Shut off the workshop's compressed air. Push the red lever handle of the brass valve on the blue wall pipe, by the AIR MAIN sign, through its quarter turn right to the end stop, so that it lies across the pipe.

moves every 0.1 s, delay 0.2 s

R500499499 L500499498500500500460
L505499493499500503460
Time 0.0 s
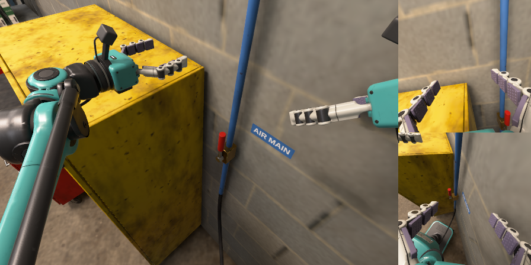C549 R558565315481574564596500528116e522568199 L484565368571507570570497429116e466557220

L512500484497501506460
L519507474495502511460
R501498497 L522517467493503515460
L520530466492503517460
L516542469491503517460
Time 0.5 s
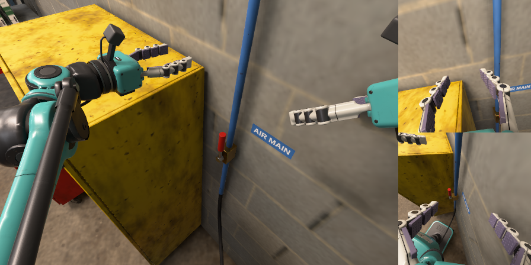C549 R558565315481574564596500528116e522568199 L489567362571516569569500428070e466558215

L512551474491503517463
L509556479492503516500
L508558485492502515500
L508559489493502514500
L509559493493502514500
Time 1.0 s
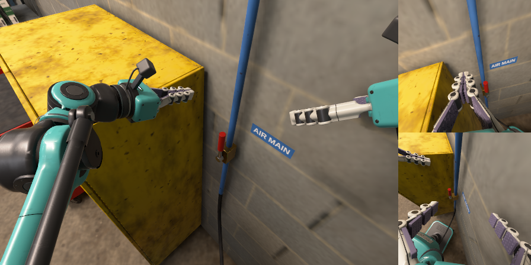C549 R558565315481574564596500528116e522568199 L495587351567541562565508425000e464562206

L509558497493503514500
L509552500494502512500
L509544502495502510500
L507529502496501507500
L504514500
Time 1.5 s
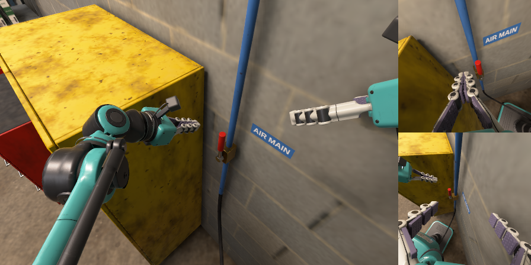C549 R558565315481574564596500528116e522568199 L499612350559559556561513422000e459561208

L501504499
hold
hold
hold
hold
L500498499
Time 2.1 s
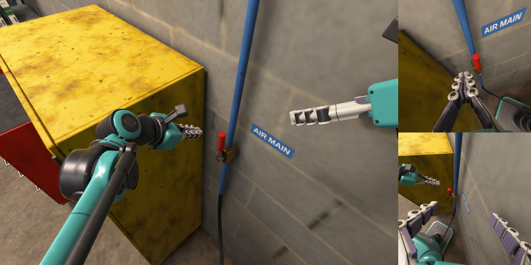C549 R558565315481574564596500528116e522568199 L500618350556563553560513421000e458559212

L500497498
hold
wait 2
L509507507
L517517515
L526525523
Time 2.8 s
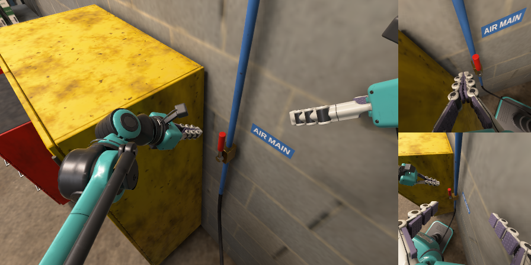C549 R558565315481574564596500528116e522568199 L500618350556563553560513421000e458559211

L529529524
L531526518
L530521509500501501500
L528511496
L526503486
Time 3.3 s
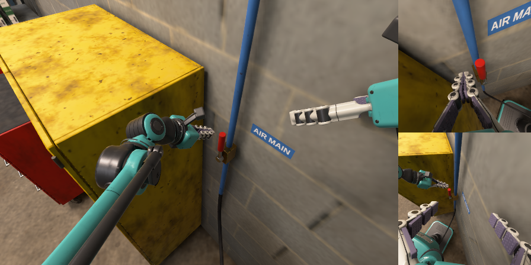C549 R558565315481574564596500528116e522568199 L510628358557563553560513421000e456555226

L527499479
L531499477
L535505476499500500500
L537511476
L535518477499500501500
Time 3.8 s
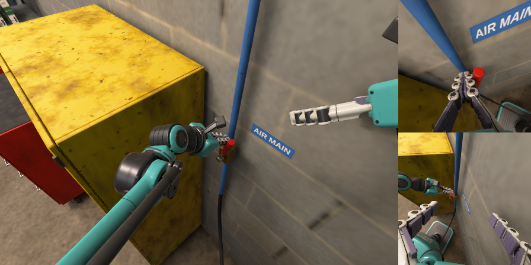C549 R558565315481574564596500528116e522568199 L524632353556563553560514421000e454555227

R500499499 L531523478
L527528479
L522531481499501500500
L517530485
L511527488498500501500
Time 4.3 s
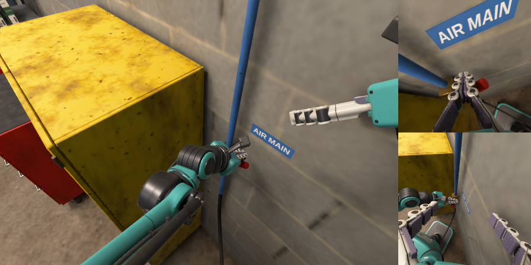C549 R558565315481574564596500528116e522568199 L537640345555565553560514421000e452554232

L507523490
L504519492
L501516494
L499512495
L498507496
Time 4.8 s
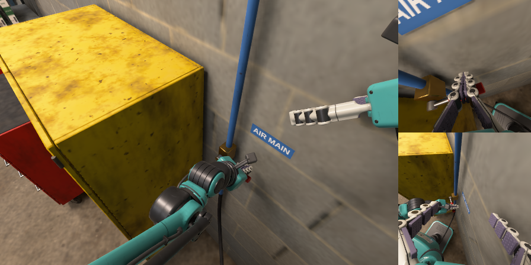C549 R557565315481574564596500528116e522568199 L542653340555566552560513421000e457553240

hold
hold
hold
L494486494500501501540
L490473490500501500540
L484460484500500500540
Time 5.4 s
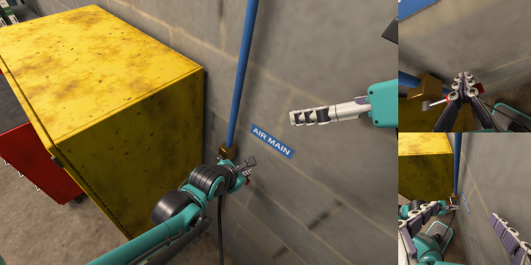C549 R557565315481574564596500528116e521568199 L542655340555566552560513421000e458553242

L479457480500500500540
L476458477501500500540
L474460476501500499540
L475464477501500499540
L478470479501500499539
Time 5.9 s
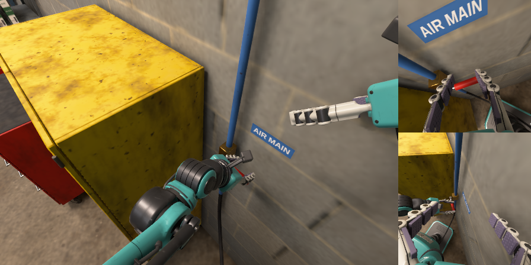C549 R558565315481574564596500528116e522568199 L535639333554567551559513420064e445556224

L486480486
L493490493
L498496499500500500500
hold
hold
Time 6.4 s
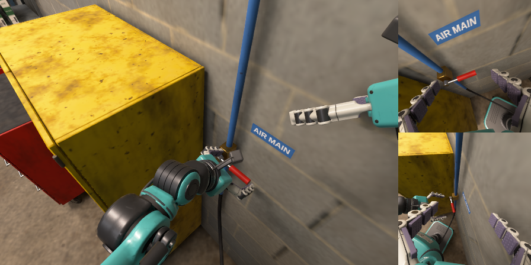C549 R558565315481574564596500528116e522568200 L528630326555566551559513420116e436564208

hold
hold
hold
hold
hold
hold
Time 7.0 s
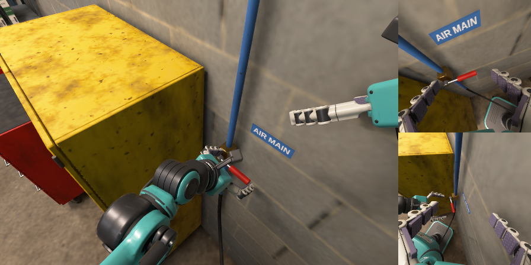C549 R558565315481574564596500528116e522568199 L528630327555566551559513420116e436564208

hold
hold
hold
hold
hold
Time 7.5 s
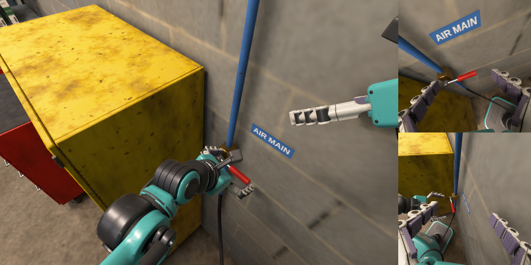C549 R558565315481574564596500528116e522568199 L528630327555566551559513420116e436564208

hold
hold
hold
hold
hold
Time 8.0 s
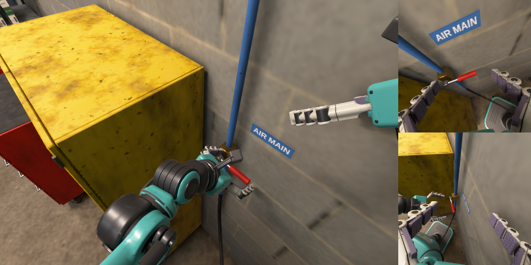C549 R558565315481574564596500528116e522568199 L528630327555566551559513420116e436564208

done
